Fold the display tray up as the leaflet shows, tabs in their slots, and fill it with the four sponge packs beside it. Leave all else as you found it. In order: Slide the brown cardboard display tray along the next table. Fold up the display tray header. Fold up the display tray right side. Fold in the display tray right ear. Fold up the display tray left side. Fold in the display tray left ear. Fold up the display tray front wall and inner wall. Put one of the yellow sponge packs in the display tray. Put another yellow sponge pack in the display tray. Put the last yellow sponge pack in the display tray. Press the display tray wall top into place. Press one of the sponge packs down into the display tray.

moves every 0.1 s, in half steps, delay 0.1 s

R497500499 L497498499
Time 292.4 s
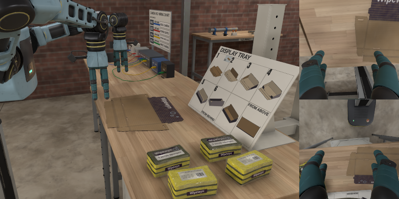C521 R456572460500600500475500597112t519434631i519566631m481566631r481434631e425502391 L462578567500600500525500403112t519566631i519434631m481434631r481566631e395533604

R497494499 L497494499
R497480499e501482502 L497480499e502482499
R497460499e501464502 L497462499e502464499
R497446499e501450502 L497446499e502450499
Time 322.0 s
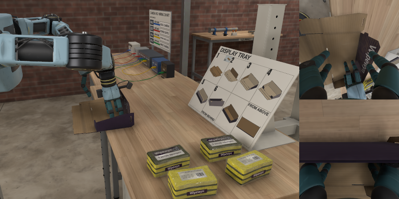C521 R463611494512599504531500405095t518444631i519556631m481556631r481445631e457533419 L440593529545589488586461534091t518553631i519447631m481447631r481553631e374530594

Rm500497502 L447514528461508521500
L450514529460508519500
Rr500499501 L451514531460508519500
L451516531462508518500
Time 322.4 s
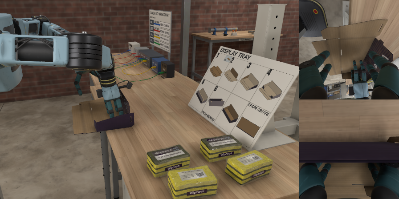C521 R463611494512599504531500405095t518444631i519556631m481557631r481445631e457533419 L430596533533588466591480536090t518553631i519447631m481447631r481553631e356532598

Rm500496501 L452516532463508520500
L452516534463508520500
L452518534461508521500
Rm500496501r500499500 L454522533462506518500
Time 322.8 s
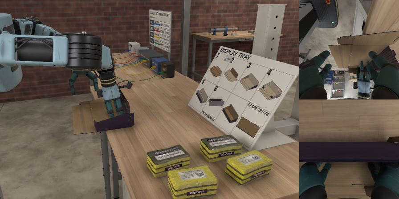C521 R463611494512599504531500405095t518444631i519556631m481556631r481445632e457533419 L421599538521581445594499534090t518553631i519447631m481447631r481553631e344533598

L463532529469506514500
L476542524476504510500
L490558515
Rm500495501 L498568505
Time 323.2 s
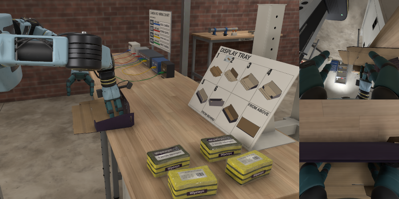C521 R463611494512599504531500405095t518444631i519556631m481556631r481445631e457533419 L415605543513571431594513530090t518553631i519447631m481447631r481553631e340535598

L507552487
L511526469
L510494468
L507474474
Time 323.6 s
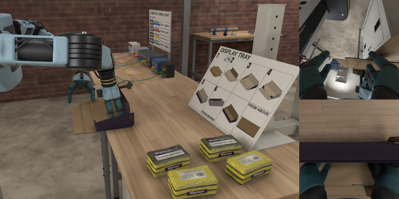C521 R463611494512599505531501405095t518444631i519556631m481556631r481445631e457533419 L416612541512570430594514530090t518553631i519447631m481447631r481553631e345537598

Rr500499500 L506464481
Rm500495502 L507462483t500499500
Rm500494502 L514464484
L524468485
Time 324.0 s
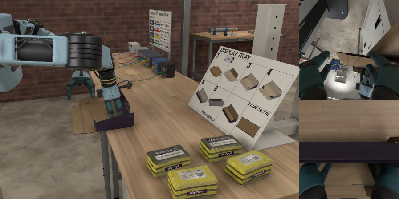C521 R463611494512599505531501405095t518444631i519556631m481557631r481445631e457533418 L417607538513570430594514531090t519553631i519447631m481447631r481553631e345536598

Rr500498499 L537470489e535494502
L551472493e544492502
Rm500493502 L551476493t500502500
Rr500498500 L545482492
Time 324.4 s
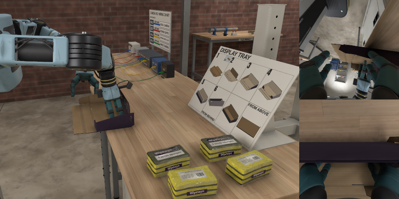C521 R463611494513599504531500405095t518444631i519556631m481557631r481445631e457533419 L424602537512570430594514530089t519552631i519447631m481447631r481553631e349535599

L531488486
L517492482
L508496485
Rr500498501 Lt499502500
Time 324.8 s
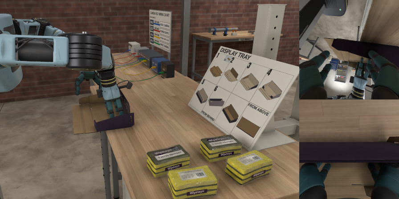C521 R463611494513599504531500405095t518444631i519556631m481556631r481444631e457533419 L428600535512570430594514530090t519553631i519447631m481447631r481553631e355535598

hold
Rm500492502
hold
L494502494t498501500
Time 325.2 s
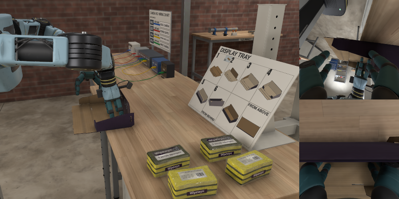C521 R463611494512599504531500405095t518444631i519556631m481556631r481445631e457533419 L428600535512571430594514531090t519553631i519447631m481447631r481553631e355535598

L460508492498502501500
Rm500492501 L417516488
L386524477497502504500
L384524464498502505500t500499500
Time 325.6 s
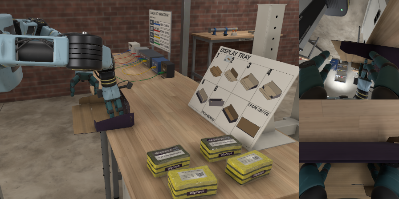C521 R463611494512599504531500405095t518444631i519556631m481555631r481444631e457533419 L420601533512570430594514531092t518555631i519447631m481447631r481553631e350535599

Rr500499500 L422516451501502506500t501499500
L465508442506502508500t501499500
Rm500493502 L501504443519504510500
L519502447534508514500
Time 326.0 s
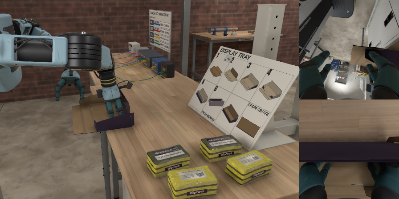C521 R463611494513599504531500405095t518444631i519556631m481555631r481444631e457533419 L408604525509572431594517530091t519554631i519447631m481447631r481553631e341535598

L533502455544508511500t500499500e620488500
Rr500499500 L539504463548508509500
L542506473550506505500
Rr500500499 L544508481551506502500
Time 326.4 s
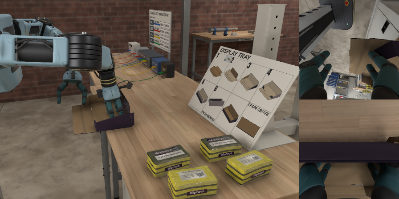C521 R463611494512599504531500405095t518444631i519556631m481556631r481444631e457533419 L413605518501587451594516530090t519553631i519447631m481447631r481553631e359534598

L543510491550506501500
L541510501550504501500
L536512508547504500500t500501500
Rr500500501 L531510515543502500500
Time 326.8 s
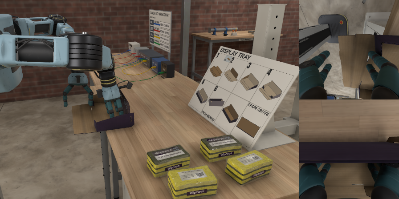C521 R463611494513599504531500405095t518444631i519556631m481556631r481444630e457533419 L420607518499598479595508531089t519552631i519447631m481447631r481553631e380531592

L525510521533502498500
L517506523523500497500
L509504522514500497500
Rm500493502r500501501 L505502518
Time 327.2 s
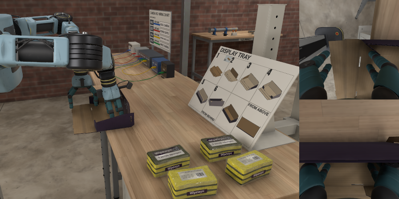C521 R463611494513599504531500405095t518444631i519556631m481555631r481444631e457533419 L424609522500600498595501531090t519553631i519447631m481447631r481553631e390529586

hold
L501500506
Rr500501501 L501500502
hold
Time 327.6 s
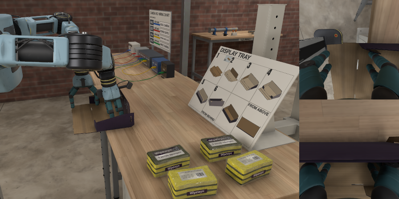C521 R463611494513599504531500405095t518444631i519556631m481556631r481444631e457533419 L425609524500600500595500531090t519553631i519447631m481447631r481553631e390528586

hold
hold
Rr500502501 L511472499484500499500t500494500i500507500m500506500r500494500
L519448497469500501500t500488500i500513500m500512500r500488500
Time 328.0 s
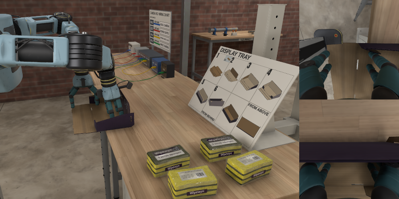C521 R463611494512599504531500405095t518444631i519556631m481556631r481444631e457533419 L425609524500600500595500531090t519553631i519447631m481447631r481553631e390528586

L512438501457498500500t500488500i500513500m500512500r500488500
L496448505453496500500t500488500i500513500m500512500r500488500e420500540
L476468510452496498500t500488500i500512500m500512500r500488500
L460484514452494498500t500488500i500512500m500512500r500488500
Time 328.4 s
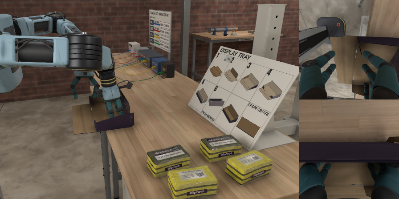C521 R463611494512599504531500405095t518444631i519556631m481556631r481444631e457533419 L426599523500597476595508531061t519538631i519461631m481460631r481539631e380528592

Rr500502500 L449496520452494498500t500488500i500512500m500512500r500488500
L444500523453494498500t500495500i500510500m500511500r500489500
L441506522453494498500t500495500i500505500m500505500r500495500
L441512520453494498500t500497500i500504500m500505500r500495500
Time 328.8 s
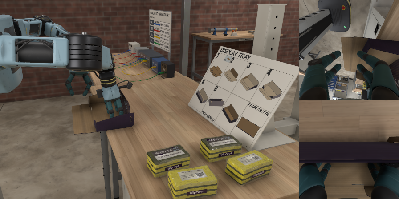C521 R463611494513599504531500405095t518444631i519556631m481556631r481444631e457534419 L417598526503586449594515531036t519526631i519474631m481473631r481526631e359532598

Rr500502501 L443532517455494492500t500493498i500508498m500508498r500492498
L451554515459494486500t500499500i500501500m500501500r500499500
Rm500492502 L456574512460492480500m500501500r500500501
L464582508464492478500t500502501i500498501m500498501r500502501
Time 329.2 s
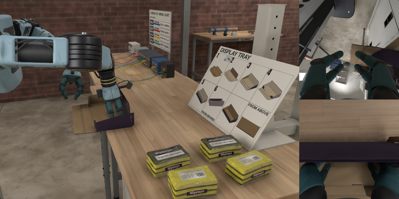C521 R463611494513599504531500405095t518444631i519556631m481556631r481444631e457534419 L408602528508571430594518529026t519521630i519479630m481478630r481521630e341536598

L482564487475494484500
Rm500491502 L501534463
L508492460499500494500
L507460471503500494500
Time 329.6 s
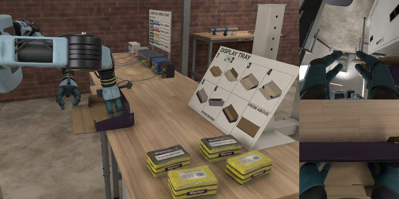C521 R463611494513599504531500405095t518444631i519556631m481556631r481445631e457534419 L405613526517557419594514530030t519523631i519477631m481477631r481523631e339538598

L507442487504500491500
L509436495505500488500
L520436499504500486500t500499500
L531440499506500486500
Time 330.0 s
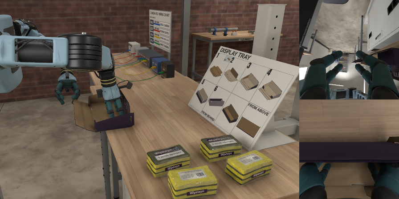C521 R463611494512599504531500405095t518444631i519556631m481556631r481445631e457534419 L406605524520558421595509531031t519524631i519477631m481476631r481523631e336537597

Rm500490502 L545446499516502492500
L552454495527504499500t499500500e541490510
L561464491537504505500e573488513
L566476488541502510500t499501500e597484512
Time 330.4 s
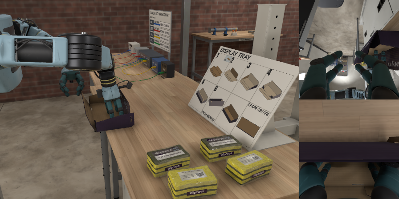C521 R463611494513599504531500405095t518444631i519556631m481556631r481445631e457534418 L413595525522565427595502531029t519522631i519477631m481476631r481523631e336535597

L564488489545500512500
Rm500490502 L559498487545500512500t500502500
Rm500490502 L553506485545500512500
L547512482545500512500t500503500
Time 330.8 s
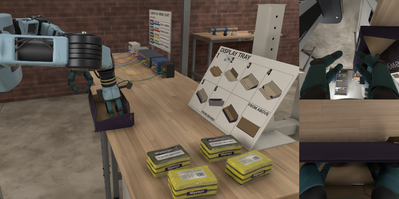C521 R463611494513599504531500405095t518444631i519556631m481556631r481444631e457533419 L423594523516583447595501530029t518522631i519477631m481476631r481523631e354532599

L542520480545500512500
L539528479545500512500t500504501
L532536483545500512500t500506502
L523540488545500512500t500507502e604480445
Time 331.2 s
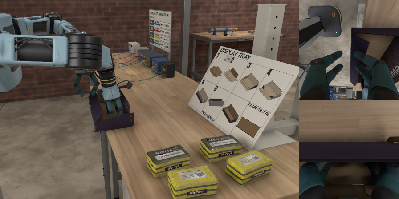C521 R463611494513599504531500405095t518444631i519556631m481556631r481444631e457533419 L430598521509595471595501531026t519519629i519477631m481476631r481523631e375529594

L510544490543500513500t500509503
L502548492541502514500
Rm500490502 L494554494530502509500t500507502
Rr500503501 L491556496
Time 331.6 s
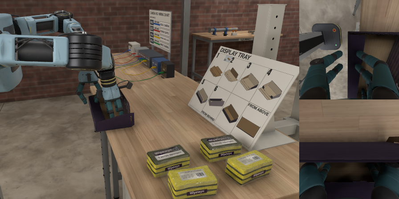C521 R463611494513599504531500405095t518444631i519556631m481555631r481444631e457533419 L432605520501600496595500531032t519525632i519477631m481476631r481523631e392526584

L490544498
Lt500498500
Rr500504501 Lt500496499
L496506500i500502500m500502500
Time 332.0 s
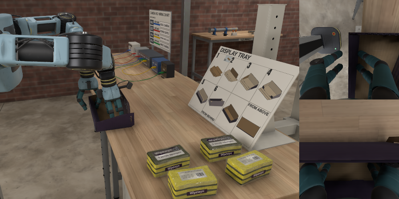C521 R463611494512599504531500405095t518444631i519556631m481555631r481444631e457533419 L432611519501600500595499530034t519527632i519477631m481476631r481525631e396528581

Lt500494498i500507498m500507498r500492498
Lt500493498i500509497m500509497r500490497
Rr500505501 Lm500509497r500489497
L496502500499500503500i500505499m500505499r500492498
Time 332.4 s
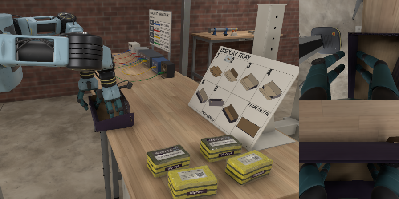C521 R463611494512599504531500405095t518444631i519556631m481555631r481444631e457533419 L432611520501600500595499530023t519523631i519483629m481483629r481522631e396529581

Rr500505502 Lt500496499m500503500r500492498
Lt500496499i500502500m500502500r500492498
Rm500491502 L493502499t500496499i500502500m500502500r500491498
L493502499500500500500t500496499
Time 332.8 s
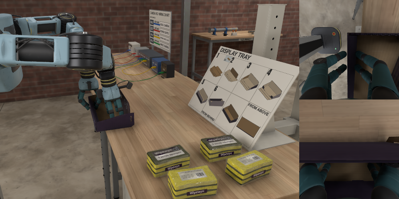C521 R463611494512599504531500405095t518444631i519556631m481555631r481444631e457533419 L432611520501600500595499531018t519521630i519487629m481487629r481521630e396529581

L493502499501500497500i500502500
L493500499m500501500
Rr500506501 L493500499502502495500r500491498
L493500499502502492500t500495499i500503499m500503499r500489497
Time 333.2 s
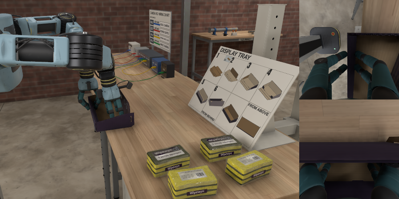C521 R463611494512599504531500405095t518444631i519556631m481555631r481444631e457533419 L432611520502600501595498531016t519520630i519488629m481488629r481520630e396529581

L493500499503500489500t500494499i500505498m500505498r500488496
L493500499502500492500t500493499i500506498m500506498r500486496
L493498499502500492500i500508497m500507497r500486495
Rr500506501 Lt500493498i500508497m500508497r500485495
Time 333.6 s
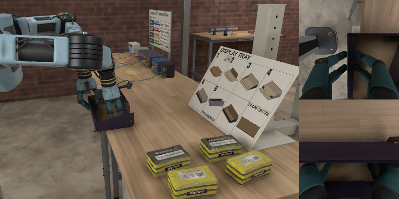C521 R463611494512599504531500405095t518444631i519556631m481556631r481444631e457533419 L432611520508600503595491531013t519519630i519489629m481489629r481519630e396528581

Lt500493497i500510496m500509496r500485494
Lt500492497i500511495m500510495r500483493
Lt500491497i500512494m500511495r500482493
Lt500491497i500513494m500512494r500481492
Rr500507501 Lt500490497i500514493m500514494r500480492
Lt500489496i500515492m500515493r500479491
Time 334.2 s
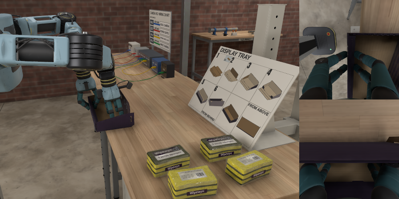C521 R463611494512599504531500405095t518444631i519556631m481556631r481444631e457533419 L432611520511599504594489531011t519517630i519490628m481490628r481517630e396528581

Rr500507502 Li500517491m500516492r500478490
Lt500488495i500518490m500517491r500477489
Lt500487495i500519490m500518490r500476488
L495500498500502500500i500520489m500519490r500475488
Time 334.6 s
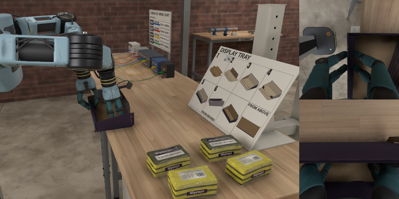C521 R463611494512599504531500405095t518444631i519556631m481556631r481444631e457533419 L432611520511599504594489531010t519517630i519490628m481490628r481517630e396528581

L493500499503502494500t500486495i500521488m500520489r500474487
L493498499504502486500t500485494i500522487m500521488r500473486
L493498499506500481500i500522486m500522487r500471484
L493496499506500481500t500484494i500523486r500470484
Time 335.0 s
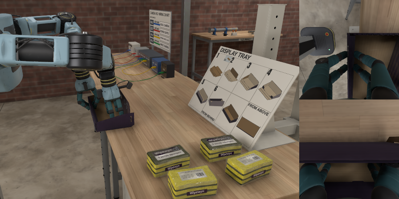C521 R463611494512599504531500405095t518444631i519556631m481556631r481444631e457533419 L432611520515599505594485530009t519516630i519491628m481491628r481517630e396528581

L493496499t500483493i500524485m500523486r500469483
hold
Rr500508502 L497496499498502508500t500485493i500524484m500523485r500471482
L500496500495500516500m500522485r500474483e500492500
